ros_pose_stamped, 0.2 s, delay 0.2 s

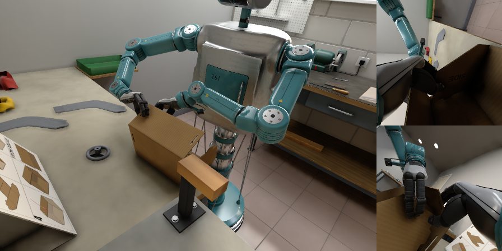R 448 -155 173, 25 78 -57, 20 54 82, 44, tips 15 17 124, 21 76 125, 4 76 125. L 405 -136 133, 63 -15 -76, 15 99 -7, 0, tips 14 -37 124, 21 -53 126, 4 -52 125. Base. Camera 942 394 588, -71 -48 -52, -61 79 9
right_pose: {position: {x: 0.4476, y: -0.1551, z: 0.1727}, orientation: {x: 0.147, y: 0.875, z: 0.457, w: 0.064}}
right_gripper: {position: 0.0439}
right_thumb: {thumb_x: 0.0153, thumb_y: 0.0171, thumb_z: 0.1242}
right_index: {index_x: 0.0208, index_y: 0.0761, index_z: 0.1252}
right_middle: {middle_x: 0.0041, middle_y: 0.0759, middle_z: 0.1251}
left_pose: {position: {x: 0.4054, y: -0.1358, z: 0.1327}, orientation: {x: 0.058, y: 0.937, z: -0.059, w: 0.339}}
left_gripper: {position: 0.0000}
left_thumb: {thumb_x: 0.0135, thumb_y: -0.0375, thumb_z: 0.1244}
left_index: {index_x: 0.0207, index_y: -0.0533, index_z: 0.1257}
left_middle: {middle_x: 0.0038, middle_y: -0.0517, middle_z: 0.1252}
base: {forward: 0.0000, left: 0.0000, turn_left: 0.000}

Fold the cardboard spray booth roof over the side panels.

right_pose: {position: {x: 0.4678, y: -0.1568, z: 0.1691}, orientation: {x: 0.147, y: 0.871, z: 0.464, w: 0.061}}
right_gripper: {position: 0.0407}
right_thumb: {thumb_x: 0.0154, thumb_y: 0.0169, thumb_z: 0.1242}
right_index: {index_x: 0.0208, index_y: 0.0701, index_z: 0.1248}
right_middle: {middle_x: 0.0041, middle_y: 0.0753, middle_z: 0.1251}
left_pose: {position: {x: 0.3975, y: -0.1578, z: 0.1495}, orientation: {x: 0.085, y: 0.936, z: 0.017, w: 0.341}}
left_gripper: {position: 0.0154}
left_thumb: {thumb_x: 0.0144, thumb_y: -0.0289, thumb_z: 0.1244}
left_index: {index_x: 0.0203, index_y: -0.0639, index_z: 0.1257}
left_middle: {middle_x: 0.0037, middle_y: -0.0634, middle_z: 0.1251}
